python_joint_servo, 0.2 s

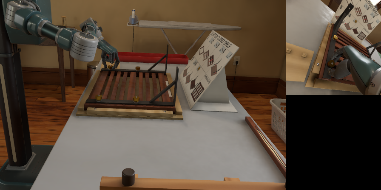R joints 73 27 -86 128 40 -109 105, 429 8 61, 0 0 -100, 98 -21 0, 29, tips 16 25 124, 23 68 125, 6 69 125, -10 41 64, -21 39 60. Torso joints 617. Base. Camera 581 -1366 464, 2 93 -38, 100 0 5
arm.servo_j([1.273, 0.464, -1.504, 2.237, 0.695, -1.896, 1.824])
arm.gripper.move(0.029)
arm.move_thumb(0.016, 0.025, 0.124)
arm.move_index(0.023, 0.068, 0.125)
arm.move_middle(0.006, 0.069, 0.125)
arm.move_ring(-0.010, 0.041, 0.064)
arm.move_little(-0.021, 0.039, 0.060)
torso.move(0.617)
base.move(0.000, 0.000, 0.000)

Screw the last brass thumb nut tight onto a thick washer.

arm.servo_j([1.373, 0.504, -1.521, 2.260, 0.780, -1.843, 1.813])
arm.gripper.move(0.037)
arm.move_thumb(0.015, 0.019, 0.124)
arm.move_index(0.023, 0.074, 0.125)
arm.move_middle(0.006, 0.075, 0.125)
arm.move_ring(-0.010, 0.041, 0.066)
arm.move_little(-0.021, 0.039, 0.059)
torso.move(0.618)
